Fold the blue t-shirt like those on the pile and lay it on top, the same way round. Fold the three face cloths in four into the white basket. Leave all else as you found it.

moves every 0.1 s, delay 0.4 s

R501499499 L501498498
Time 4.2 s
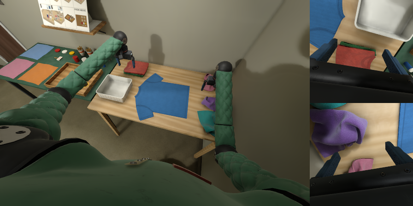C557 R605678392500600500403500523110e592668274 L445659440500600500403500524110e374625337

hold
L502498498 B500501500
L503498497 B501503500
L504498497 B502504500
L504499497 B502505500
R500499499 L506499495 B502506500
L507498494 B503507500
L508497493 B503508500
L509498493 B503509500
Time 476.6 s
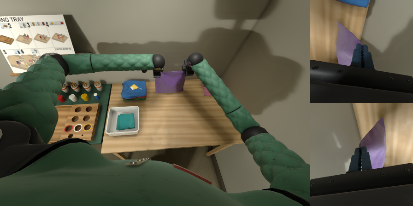C557 R556658421498587550505550413004e622645290 L502658418497587550495450587004e382593361

R503507488 L503507488
R504511483 L504511482499500500500
R505515479499500500500 L505514479
R505517476498500500500 L506517476499500500500
R505519475498500500500 L506520475498500500500e508512499
R506520475498500500500 L506520475e508512499
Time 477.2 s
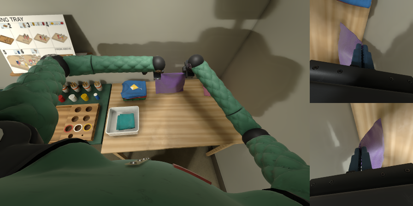C557 R557661417497587550506550413004e624646286 L503661414497587549495451587004e382595360

R506520476498499500500 L506519476498499500500e508513498
R507521476498499500500 L506521474497499500500
R506521476497500500500 L506521475497500500500
R506522476497500500500 L506521476497500499500
R507522476497499499500e502507484 L506522476497499499500
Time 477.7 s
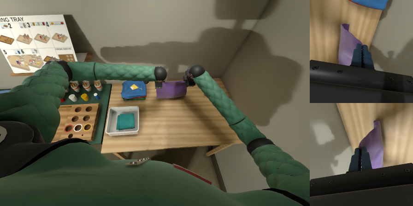C557 R560672405497589546506546412004e628650275 L505673402497588547495453588004e384601358

R506521477497499499500e502506485 L506521476497499500500
R505521477496499500500 L506522475497499500500
R506520478496499500500 L506520477497499500500
R506520477496500500500 L506520476496500500500
R506520475496500500500 L506520475496500499500e509512497
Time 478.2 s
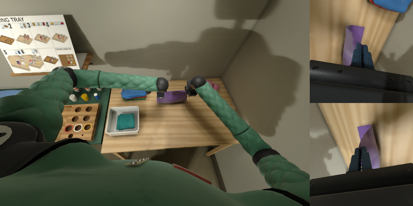C557 R563685392498591542507542409004e631654264 L509685389497591541494459591004e387610356

R506519474496499499500 L506519474496499499500
R506518474496499499500 L506518473495500500500
R506518473495500499500 L506517472495500500500
R506516473495500500500 L506516472495500499500
R506516471495500500500 L506516472495500499500
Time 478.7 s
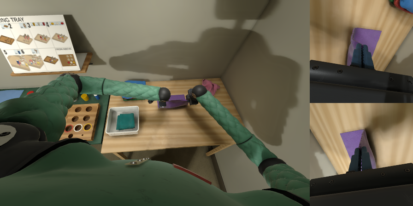C557 R566696380498594535508535407004e635655254 L512697376498594535492465593004e390617353

R506515471494500499500 L505516471494500499500
R506515471494500499500 L505515471494500500500
R505513473494500500500 L505513473495500500500e509510497
R504511475494500500500 L505511475495500499500
R504508481496500499500 L504508481495500499500
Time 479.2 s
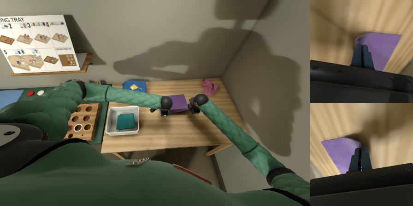C557 R569706365498597526508526404004e639654245 L515707361498597526493474596004e393625349

R502505487497500499500 L502505486
R500502492 L500502492498500500500
hold
hold
hold
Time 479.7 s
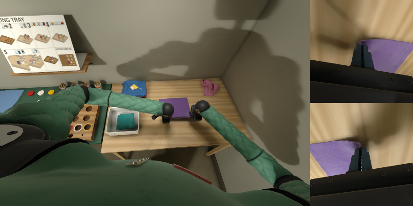C557 R572712354499598518508518402004e642654239 L517713349499598518492482598004e396630347

hold
L499499499
R498498500 L498499499
L497499499
R498499500
L499499500
hold
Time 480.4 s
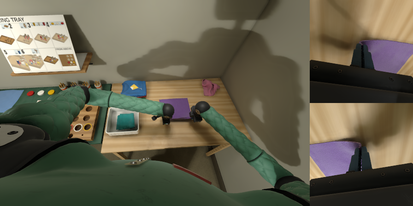C557 R572713353499599517508517402004e642654238 L517713349499599517492483598004e396630347

hold
R499495499499500500500 L499495499
R499491500498500500500 L499491500498500500500
R499487502497501500500 L499488502496500500500
R499485505496501499500 L499485505496500500500
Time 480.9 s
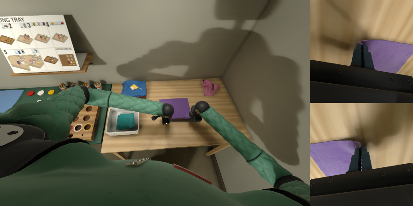C557 R571713353499599517508517402004e642654239 L517713349499599517492483598004e395630347

R499483509495500499500e492501520 L499483510495500499500
R499483512494500500500 L499484513495501499500
R498484516494501500500 L498485517495501499500
R498486519494501499500 L498486520494500500500
R499488522495500499500 L498488523494500500500
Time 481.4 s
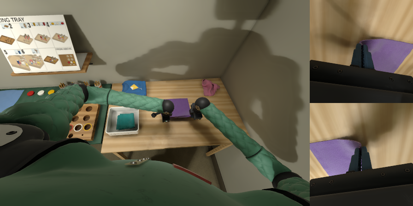C557 R571707356500599511507511401004e641654244 L517707352499599511493489599004e394626349

R498490524495500500500 L498490525495500500500e503489509
R498493526495500500500 L498493527495500499500e504489509
R498495528495500499500 L498495529495501499500
R498498528495501499500 L498498529495501500500
R498500528495501499500 L498501529495500500500
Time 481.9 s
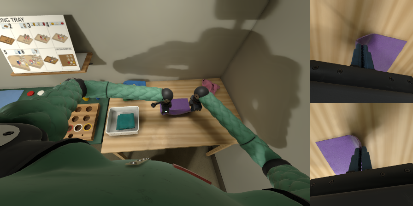C557 R571700367500600501507501400004e636653258 L516700363500600501493499600004e393620352

R499504528495500500500 L498504529495500499500
R499506528496500500500 L498506529496500499500
R498509526496501499500 L499508527496500500500
R499511524495501499500 L499511524495501500500
R499513522495500500500 L499514522495501500500
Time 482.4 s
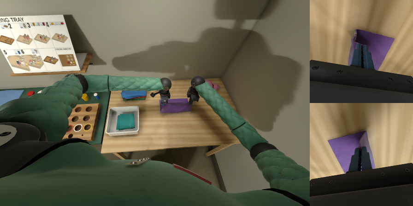C557 R570701383501600491506491401004e628651275 L516701380501600491494509599004e396617355

R499516519495500500500 L499516520495500499500
R499518516495501499500 L499518517495500499500
R499518512496501499500 L499519514496500500500
R500518508496500500500 L500518509496501500500e522507503
R501516504496500500500 L500516505496501500500e520506502
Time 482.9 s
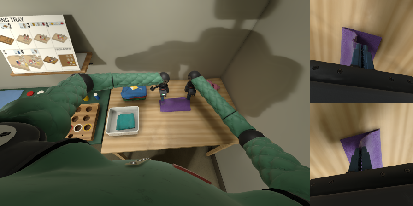C557 R570709396501598481505481402004e617648289 L515709393501598481495519598004e402619356

R500512502497500499500 L500512502497500500500
R500508500498500499500 L500508499498500500500
R500504499 L500504499
hold
hold
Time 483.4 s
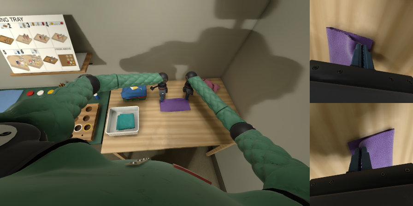C557 R569718401502596473504473404004e610647296 L515719398501596473496527596004e409622356

hold
hold
hold
R501498499 L501498499
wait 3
R501498496500500500510 L500498496500500500510
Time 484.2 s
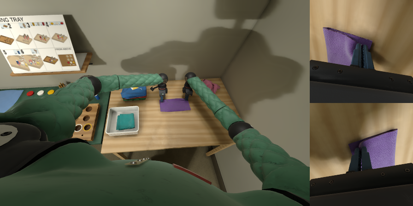C557 R569720401502596473504472404004e609647297 L515720399501596473496527596004e410623356

R501497494500500500520 L500497493500500500520
R501497493 L501497493
R501497494 L501497494
R501498498 L500498498
R500498504 L500498504
R499497508 L500497508
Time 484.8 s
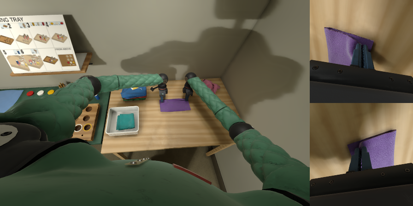C557 R570719400502596473504473404017e610648295 L515720397501596473496527596004e409623355

R500496510 L499496510
R500494512 L499494512
R499490513501500500503 L500491513
R499478515504502500500 L499484514503500500500
R499467514507505500500 L499477512505500500503
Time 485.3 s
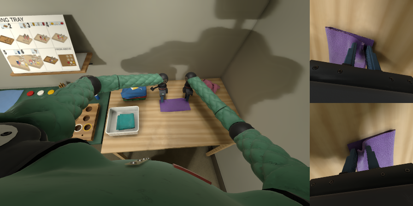C557 R570719402502596472504472404024e609646298 L515719399501596473496527596024e410622356

R501472507506509500500 L500475507505501500500
R503483500504513500500 L499476502505502500505e500489507
R504488496503515500500 L496477499505504500500
R504489495503516499500 L492478497504507500500
R505491495503516499500 L488481493503507500500
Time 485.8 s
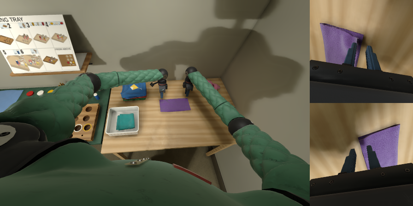C557 R569708409501598479499479402027e610644299 L515711406501597477496523597024e408618358

R506493494503516499503 L485480492503507500504
R506494493503516499500 L481481490503507500500
R504495492503516500500 L480482489503507500500
R503497492502516500500 L479482488504507500500
R503497493502516499500 L479483488504507500503
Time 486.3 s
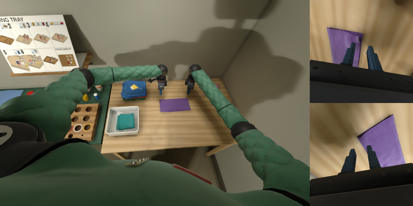C557 R572703408497599485470485406027e612647293 L510700405500599485507515599033e399611359

R501498492501516500500 L479485488503508500500
R501499492500516501500 L481486489502508500500
R501500492500516501500 L482486489502508499500e484489497
R502499492500516500500 L482486489501508499500
R501500491499516501500 L482486488501509500500
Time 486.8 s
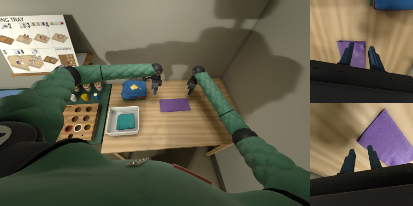C557 R574701404494599491442490419030e613652287 L499691400499600492520508598036e385605356

R501500491500516501500 L483486487501509500504
R501500492500516501500 L482487487501508500500
R501502491499516501500 L482488486501508500504
R501502491500516501500 L481488486501509499500
R501503489500516501500 L481489486501509499500
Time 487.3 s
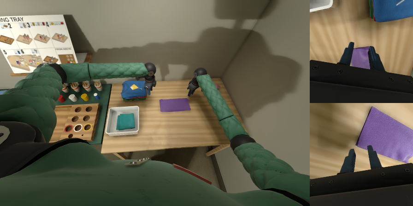C557 R574702400490599493420488441030e611657280 L488684394499600496536505593036e373598353

R501503489500516501500 L481489485501509500500
R500504490499516500503 L482490485501508500500
R501504491499515500500 L482491486501508500500
R500505491500513501500 L484493487501507499503
R500504493500511501500 L487494489501505499500
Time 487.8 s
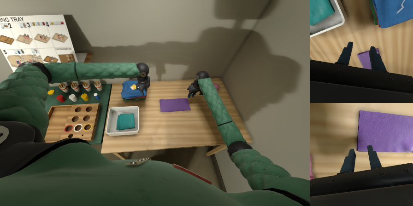C557 R574703396487599496406486468030e607663273 L478678387500600498551502586041e361593347

R500502494500507501500 L491495492501504500500
R501500496500503500500 L497497496
L500498498
hold
hold
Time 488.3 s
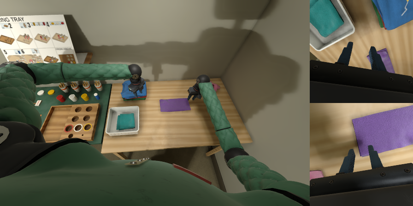C557 R574706392485599499401485492033e604667268 L469675381501600500561499579044e353589342

hold
hold
hold
R499503499
R498508499500500500503
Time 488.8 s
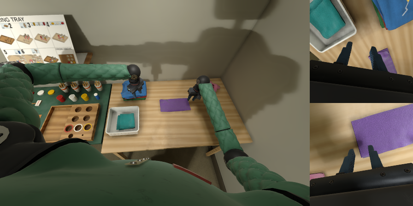C557 R574706392485599499401485494033e603667268 L469674381500600500562499578044e352589341

R497512499
R496515499501500500504
R496517498
R498519498
R499518499
R500516499
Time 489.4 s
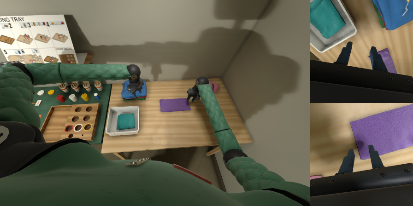C557 R573711392485599499401485494037e602668267 L469674381500600500562499578044e352589341

R500512499
R500508499500500500496
R500504499
R499500499500500500493
R498499498
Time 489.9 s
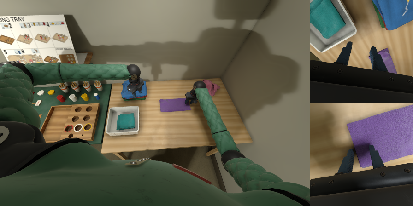C557 R572721392485599499401485494037e600669266 L469674381500600500562499578044e352589341

R498499498500500500495
hold
R499499499500500500496
R498499499
R498499499500500500496
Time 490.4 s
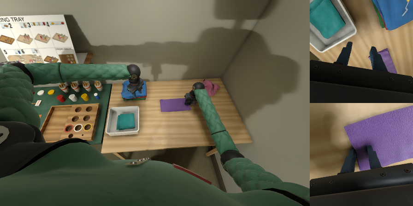C557 R571723392485599499401485494024e600669266 L469674381500600500562499578044e352589341

R498499499
R498499499500500500496
hold
R499499499501500500496
R498499498
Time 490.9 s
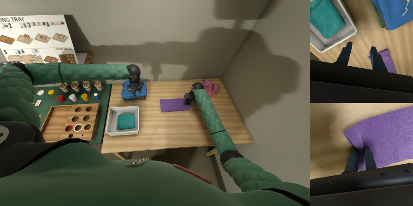C557 R570723392485599499401485494016e599669267 L469674381500600500562499578044e352589341

R498500498
hold
hold
R501499499500500500495
R500499499500500500495
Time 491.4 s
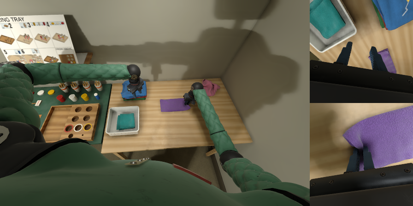C557 R569723391485599499401485494011e598669266 L469674381500600500562499578044e352589341

hold
R501500499
hold
hold
hold
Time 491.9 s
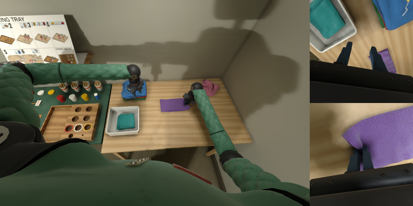C557 R569723391485599499401485494008e598669266 L469674381500600500562499578044e353589341

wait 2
R501494499500500499500
R500488499500500498500
R498484499500500496500
R495480499500500495500
R491478498500500495500
R488477498501500494500
R485478498501500494500
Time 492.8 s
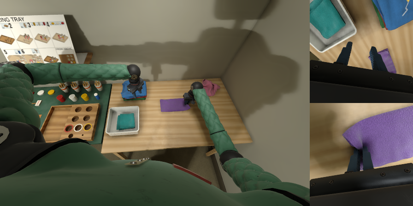C557 R568720391487599499401487494008e599669267 L469674381500600500562499578044e352589341

R483480498500500495500
R489489499500500497500
hold
hold
hold
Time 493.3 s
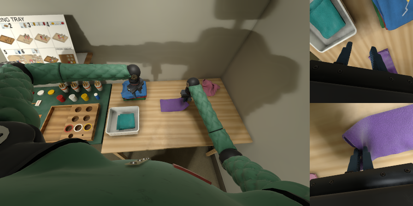C557 R562709391498600500400498493008e597668270 L469674381500600500562499578044e353589341

R501498498
hold
hold
hold
R490493499500500497500
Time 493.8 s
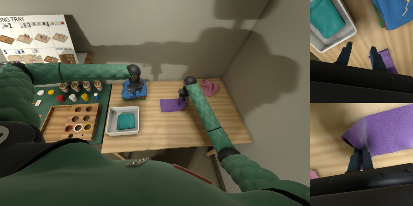C557 R560707391500600500400500494008e597668270 L469674381500600500562499578044e353589341

R479487498500500494500
R473486498501501494500
R473489497501501494500
R472491497500500494500
R471494497500500494500
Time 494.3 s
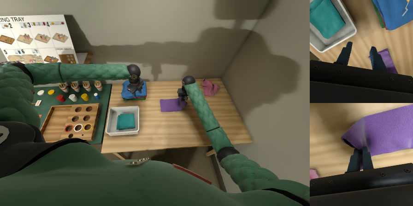C557 R555704391504600500400504493008e594668272 L469674381500600500562499578044e352589341

R471497498500500494500
R471500498501500494500
R472502498501500494500
R472505497500500494500
R474508497500500494500
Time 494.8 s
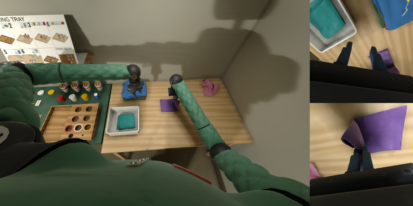C557 R539701390515599500401515494008e586668277 L469674381500600500562499578044e353589341

R475510497501500494500
R480512498501500494500
R481514498501500494500
R485516498501500494500
R488515498500500495500
